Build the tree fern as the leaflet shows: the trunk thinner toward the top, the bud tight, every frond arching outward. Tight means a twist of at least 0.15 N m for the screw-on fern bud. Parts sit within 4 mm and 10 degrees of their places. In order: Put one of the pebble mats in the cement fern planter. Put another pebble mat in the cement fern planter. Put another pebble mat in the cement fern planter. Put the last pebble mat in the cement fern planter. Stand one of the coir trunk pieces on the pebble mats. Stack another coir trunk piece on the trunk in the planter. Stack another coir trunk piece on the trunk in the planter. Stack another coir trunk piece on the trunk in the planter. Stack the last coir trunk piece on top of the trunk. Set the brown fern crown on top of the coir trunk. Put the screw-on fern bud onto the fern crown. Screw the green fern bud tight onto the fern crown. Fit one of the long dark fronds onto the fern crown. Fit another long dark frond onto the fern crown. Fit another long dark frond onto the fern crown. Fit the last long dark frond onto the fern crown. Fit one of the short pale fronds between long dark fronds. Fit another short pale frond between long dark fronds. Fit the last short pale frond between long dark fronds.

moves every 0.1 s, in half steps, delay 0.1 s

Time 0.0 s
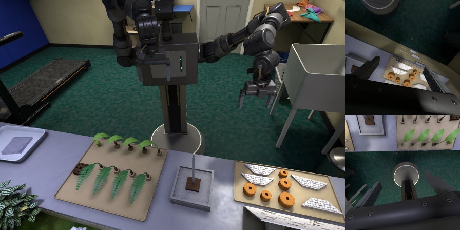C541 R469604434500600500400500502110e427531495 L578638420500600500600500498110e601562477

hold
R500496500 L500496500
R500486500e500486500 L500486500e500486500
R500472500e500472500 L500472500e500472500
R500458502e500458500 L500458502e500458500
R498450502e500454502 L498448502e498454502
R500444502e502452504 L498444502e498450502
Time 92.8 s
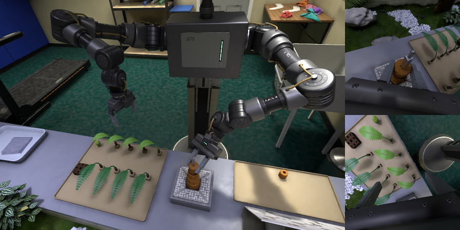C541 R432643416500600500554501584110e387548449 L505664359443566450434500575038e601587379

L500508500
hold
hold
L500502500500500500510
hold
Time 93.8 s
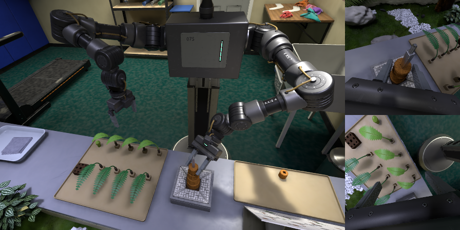C541 R431644416500600500554500584110e387548449 L506664361443565450434500576048e603588380

L572482536
L592496532
L605514521e612516530
L610530512e617528541
L614536508
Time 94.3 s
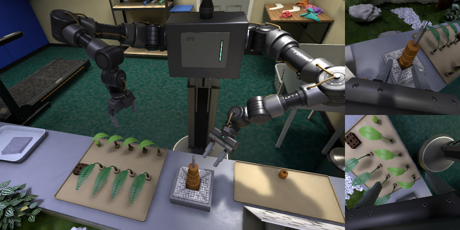C541 R431644416500600500554500584110e387548449 L528665367443565450434500575048e626590385

L612536508
L612536508
L614536508
L611536506e602524583
L611536506
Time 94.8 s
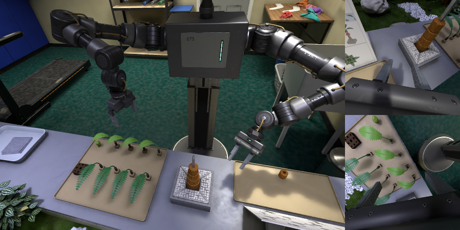C541 R431644416500600500554500584110e387548449 L556673369443566450434500576048e653597403

L611536506
L614536508
L612536508
L612538508
L611536506
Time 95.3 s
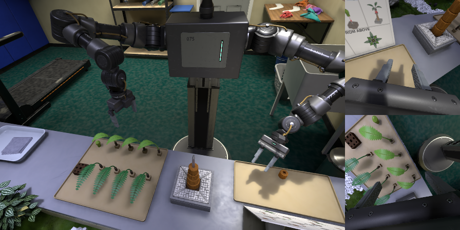C541 R431644416500600500554500584110e387548449 L583682371443565450435500576048e670597422

L612536508
L609536506
L595532506
L573524504
L543512503
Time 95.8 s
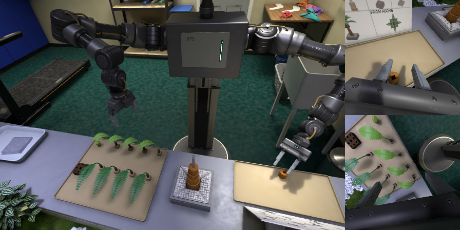C541 R432644416500600500554500584110e387548449 L607690372443565450435500576048e677596434

L520506502
hold
hold
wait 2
L500514500500500500497
L500528500
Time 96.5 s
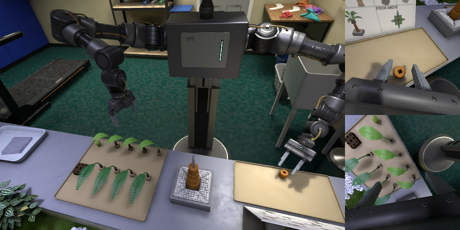C541 R431644416500600500554500584110e387548448 L610691373443565450434500575048e677596434

L500542500
L500544500
L500542500
L500532500
L500518500
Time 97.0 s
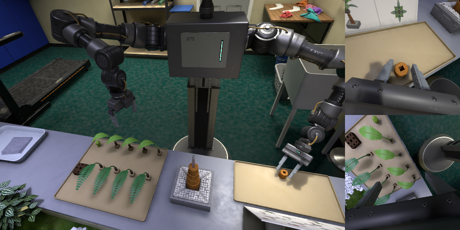C541 R431644416500600500554500584110e387548448 L610700373443565450435500576045e674601431

hold
hold
hold
L500500502500500500460
L500500502500500500460
L500500502500500500460
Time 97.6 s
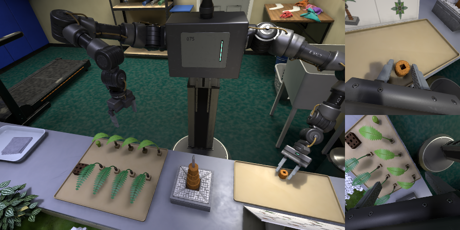C541 R431644416500600500554500584110e387548448 L610702373443565450434500576037e673603430

L500500500500500500467
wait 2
L498486500
L496464500
L476442499
L441436496
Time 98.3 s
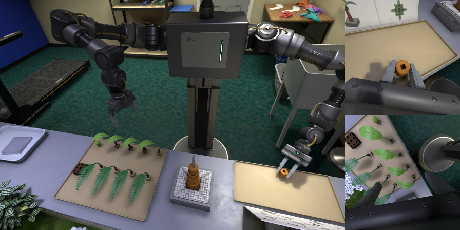C541 R431644416500600500554500584110e387548448 L610700373443565450434500575033e674601431

L409434496
L397434493
L395434493e477490456
L397434493
L397436495
